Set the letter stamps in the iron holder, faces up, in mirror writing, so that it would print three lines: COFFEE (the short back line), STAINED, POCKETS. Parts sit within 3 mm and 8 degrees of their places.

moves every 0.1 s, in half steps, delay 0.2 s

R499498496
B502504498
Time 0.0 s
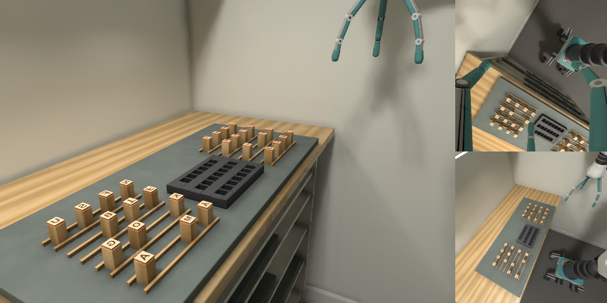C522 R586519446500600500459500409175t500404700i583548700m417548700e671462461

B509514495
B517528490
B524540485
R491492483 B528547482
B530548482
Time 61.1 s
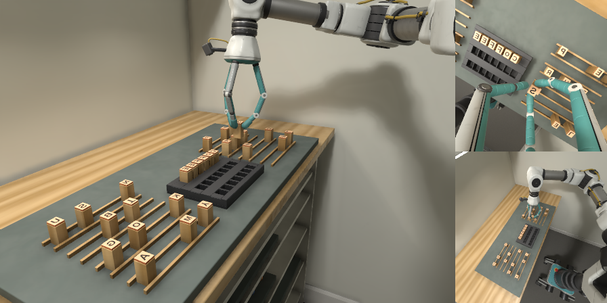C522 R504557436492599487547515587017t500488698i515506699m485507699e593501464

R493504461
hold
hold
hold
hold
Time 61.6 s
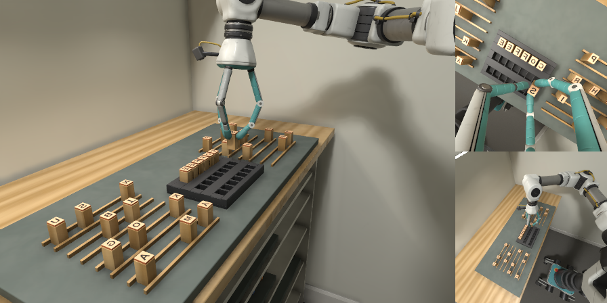C522 R501559425492599486547516587017t500488698i515506699m485507699e589502464

hold
R502512498498500502500
R502528500497502505500
R502540500
R502540500
R500534498
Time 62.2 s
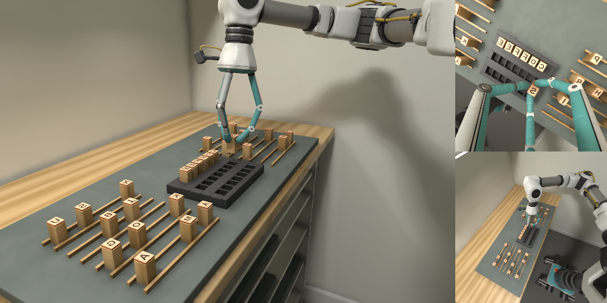C522 R501563425491598485547518586017t500488698i515506699m485507699e591504464

R499524496
R501518496
R502516498
R502518498
R502518498
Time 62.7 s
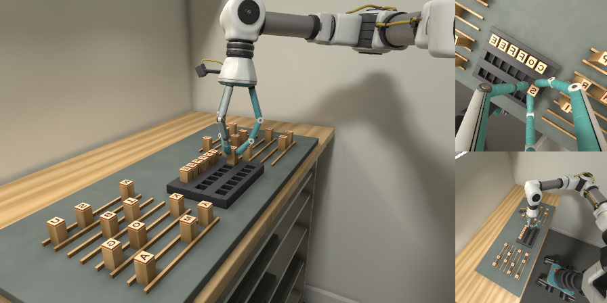C522 R501569425490598485548518586017t500488698i515506699m485507699e592506464

R499514496
hold
hold
R502498498
hold
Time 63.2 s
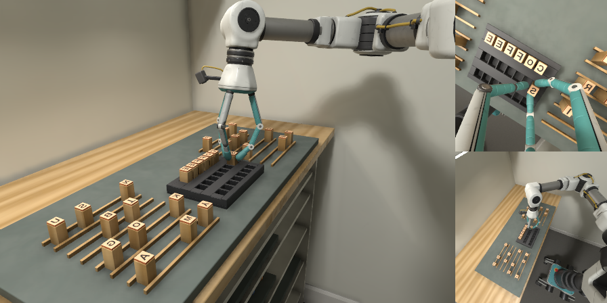C522 R501571425490598485548518586017t500488698i515506699m485506698e592507464

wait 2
Rt500499500i495500499m505500499
Rt500496501i498502500m501502500
Rt500492502i503504501m497504501
Rt500491502i504505501m496505501
hold
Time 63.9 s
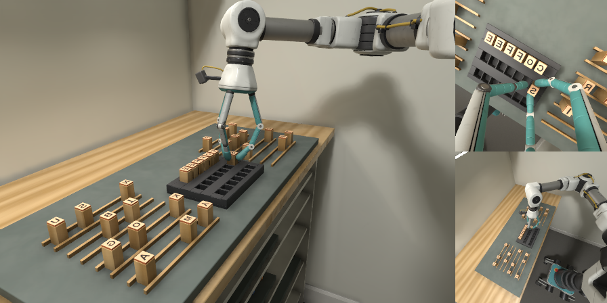C522 R501571425490598485547518586025t500481699i517509699m483509699e592507464

Rt500498500
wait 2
R500488498
R499470496
R502454512
R509450543
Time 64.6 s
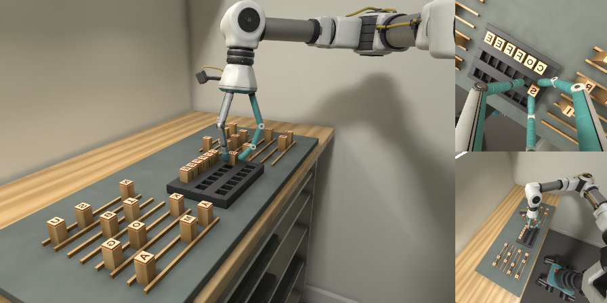C522 R501571425490598485548518586031t500478700i519511700m481511699e592506464

R518458580
R523472608e549484500
R525486621500498498500
R526494625502498498500
R526498627
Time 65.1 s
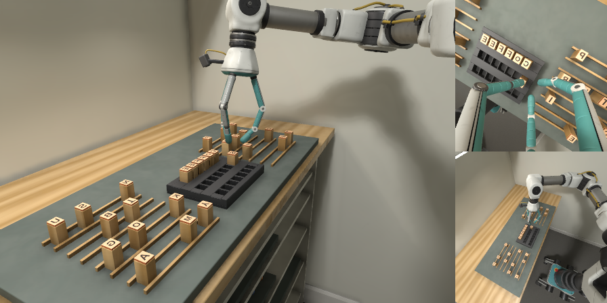C522 R504563438490598485547518586031t500478700i519511700m481511699e598503464

R526500627504500497500
R525504620
R520512602
R515516577
R510514545
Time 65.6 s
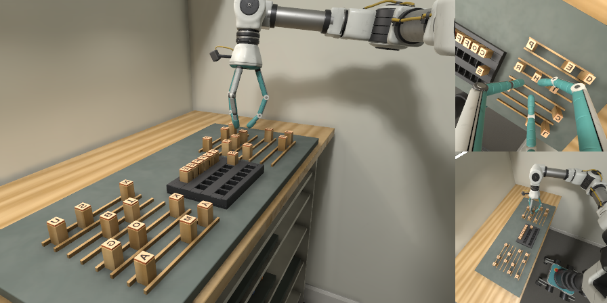C522 R509563465492599485547517587031t500478700i519511700m481511699e603503464

R505508517
hold
R502498498502500500500
hold
hold
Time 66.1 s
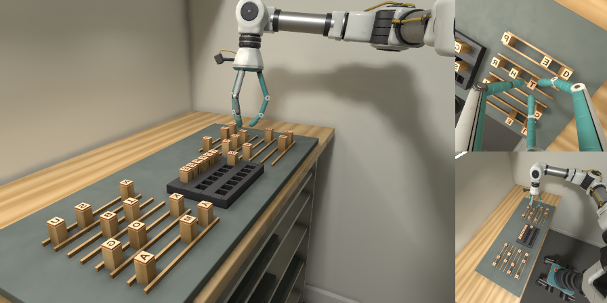C522 R511566474492599486547516587031t500478700i519511700m481511699e603503464

hold
R496512490
R493526485
R493532483
R496528487t500503500i497498500m502498500
R498518490t500509500i492495500m507496500
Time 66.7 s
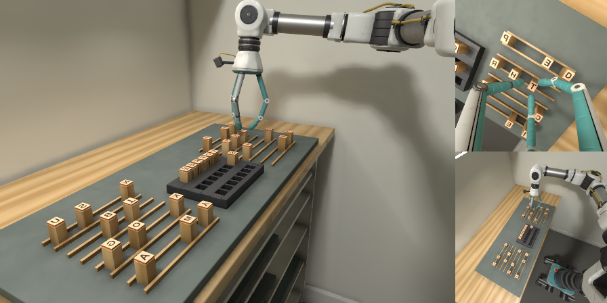C522 R510570472493599486547516587031t500478700i519511700m481511699e603504464

R499512492t500508500i494496500m506496500
Rt500504498i494497497m506497498
Rt500502498i493497497m507497497
hold
Rm506498498
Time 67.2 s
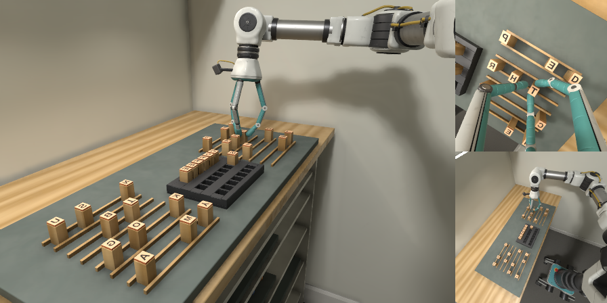C522 R509573471492599486547516587018t500487698i515506699m485507699e602505464

hold
R502494498
R502480498
R501460496i494499498
R498436490
R496420476e490478502
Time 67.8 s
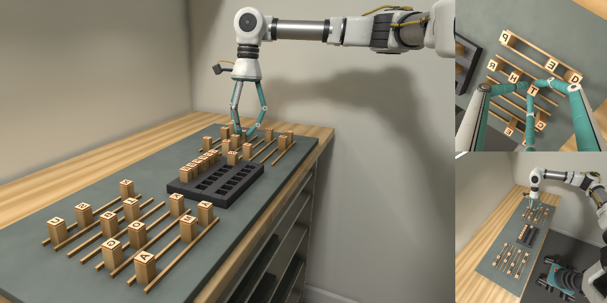C522 R510571471492599486547516587017t500487698i514505699m485506699e603505464

R488428443e490478502
R482446410
R478470386
R474484377
R476492372
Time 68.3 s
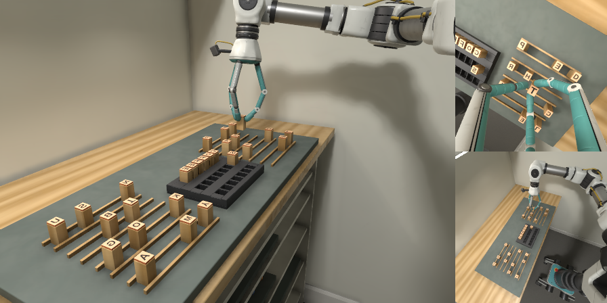C522 R507558459492599486547516587016t500487698i514505699m485506699e600501464

R475496370
R475498370
R474498375
R476500386e453500498
R481504404
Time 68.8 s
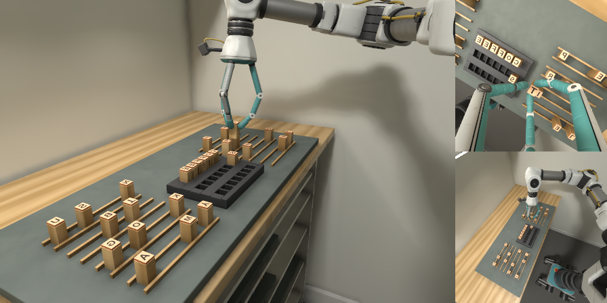C522 R501557433492599487547515587016t500487698i513505698m485506699e591502464

R489504435
R496504464
R500502486
hold
hold
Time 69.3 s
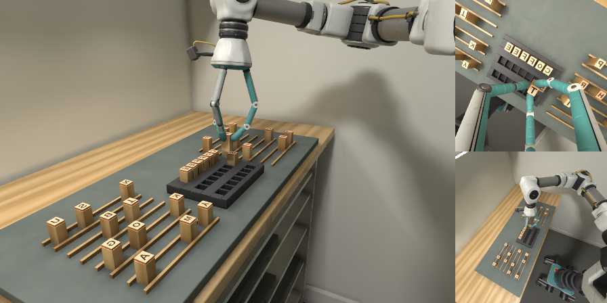C522 R499558420492599486547516587015t500487698i513505698m486506698e584502464

hold
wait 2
R502512498500504498500
R502528498499506496500
R502540498
R502542498
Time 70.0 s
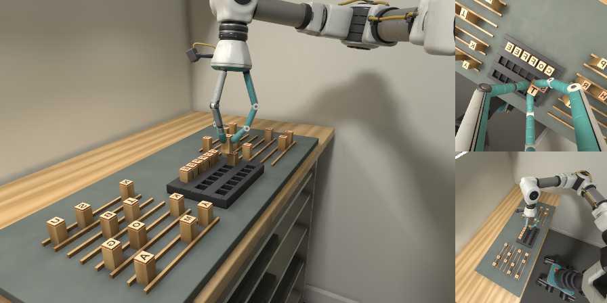C522 R499561420493599486549516586015t500487698i513505698m486506698e584503464

R502534498
R502524498
R502518498
R502516498
R501518496
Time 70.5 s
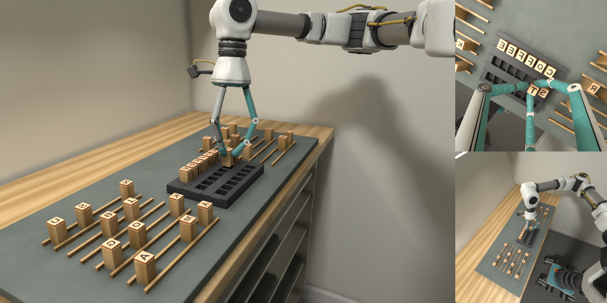C522 R499568420494599486550515585015t500487698i513505698m486506698e585505464

R501518496
hold
R500506498
hold
hold
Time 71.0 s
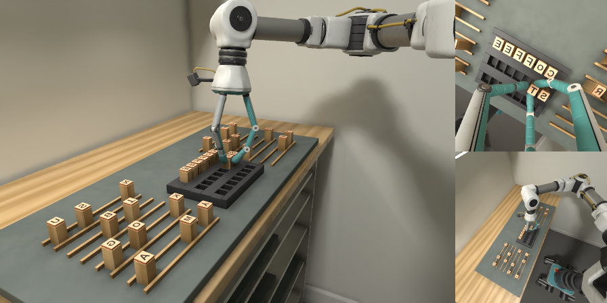C522 R499571420494599486550515585015t500487698i513505698m486506698e585507464

hold
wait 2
Rt500498500i497501499m503501499
Rt500494501i501504500m499503500
Rt500491502i505505501m496505501
Ri505505501m496504501
